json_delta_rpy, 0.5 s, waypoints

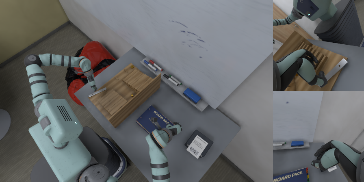R 548 -300 1035, 32 39 -87, 77 -64 0, 13, tips 12 26 104, 18 52 105, 3 52 105. L 412 293 834, -2 -3 -100, 29 96 -3, 18, tips 13 -17 91, 14 -59 91, 5 -36 62. Base. Camera 308 -381 1872, 26 37 -89, 73 -68 -8

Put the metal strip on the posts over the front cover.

{"right": {"position": {"x": 0.0, "y": -0.1, "z": 0.0}, "thumb": {"thumb_x": 0.1, "thumb_y": 0.3, "thumb_z": -0.4}, "index": {"index_x": 0.0, "index_y": 0.2, "index_z": 0.0}, "middle": {"middle_x": 0.0, "middle_y": 0.2, "middle_z": -0.3}}, "left": {"position": {"x": -0.1, "y": -0.8, "z": -10.8}, "grip": 0.21, "thumb": {"thumb_x": 0.2, "thumb_y": -1.2, "thumb_z": -0.2}, "index": {"index_x": 0.1, "index_y": -0.3, "index_z": 0.0}, "middle": {"middle_x": -0.1, "middle_y": 0.3, "middle_z": -0.3}}}
